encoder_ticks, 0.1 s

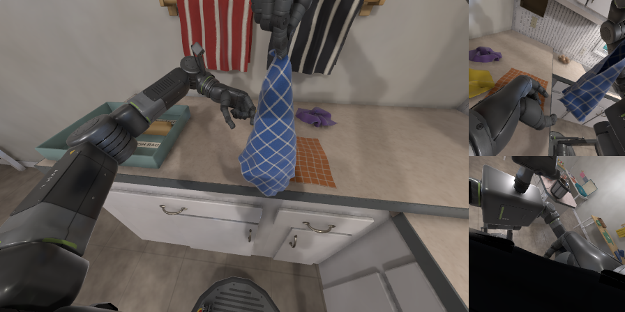R joints 129 9 -82 51 154 -115 -69, 368 -19 381, 0 0 -100, -77 64 0, 0, tips 8 48 120, 17 51 123, 7 45 63, -10 43 56, -22 42 51. L joints 90 24 -69 57 142 -91 -4, 477 45 187, -78 -35 -52, -41 91 0, 27, tips 15 -18 124, 15 -76 125, 6 -44 75, -10 -40 66, -21 -39 60. Torso joints 298. Base. Head 8 42. Camera 95 12 427, 71 10 -70, 14 -99 0
3515,2156,1114,2626,3803,739,1259,0,8,48,120,17,51,123,7,45,63,-10,43,56,-22,42,51,3067,2326,1258,2693,3660,1013,2000,27,15,-18,124,15,-76,125,6,-44,75,-10,-40,66,-21,-39,60,298,0,0,2048,2139,2525

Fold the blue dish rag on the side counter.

3515,2156,1115,2626,3803,739,1259,0,21,79,100,24,19,102,7,44,63,-10,43,56,-21,41,52,3070,2281,1261,2676,3657,989,1985,21,15,-20,124,16,-73,125,6,-44,74,-10,-40,66,-21,-39,60,298,0,0,2048,2139,2525
